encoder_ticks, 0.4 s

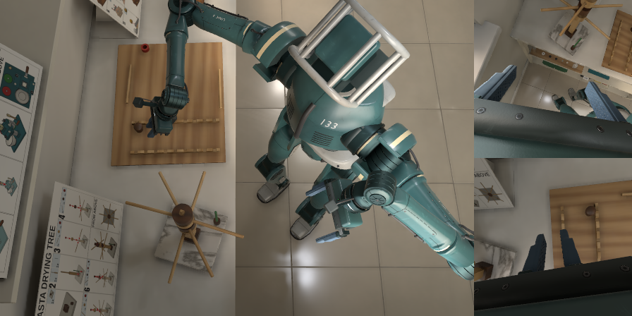R joints 82 72 -85 123 -122 84 83, 456 -346 241, 42 -23 -88, -50 -87 -1, 24. L joints 133 75 -82 135 -64 89 -144, 313 218 474, 46 -27 -85, -52 -85 -1, 110. Torso joints 491. Base. Camera 652 295 1614, -24 -26 -94, -76 65 1
2980,2868,1076,3445,663,3003,2989,24,3560,2905,1119,3589,1321,3059,405,110,491,0,0,2048

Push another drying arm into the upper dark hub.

2910,2924,1078,3303,727,3002,3145,24,3560,2905,1119,3589,1321,3059,405,110,491,0,0,2048
